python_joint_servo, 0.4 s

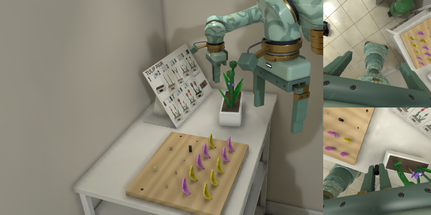R joints 79 109 -83 109 -118 100 -23, 252 -575 261, 0 0 -100, -13 -99 0, 11. L joints 130 17 -107 83 162 -110 97, 446 64 471, 0 0 -100, 0 -100 0, 110. Torso joints 449. Base. Camera 826 552 817, -25 -85 -47, -94 33 -10
right.servo_j([1.386, 1.909, -1.443, 1.907, -2.068, 1.748, -0.404])
right.gripper.move(0.011)
left.servo_j([2.276, 0.293, -1.865, 1.455, 2.820, -1.921, 1.690])
left.gripper.move(0.110)
torso.move(0.449)
base.move(0.000, 0.000, 0.000)

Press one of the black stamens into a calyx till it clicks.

right.servo_j([1.345, 2.107, -1.396, 1.845, -2.010, 1.788, -0.720])
right.gripper.move(0.000)
left.servo_j([2.273, 0.293, -1.866, 1.456, 2.816, -1.918, 1.690])
torso.move(0.450)
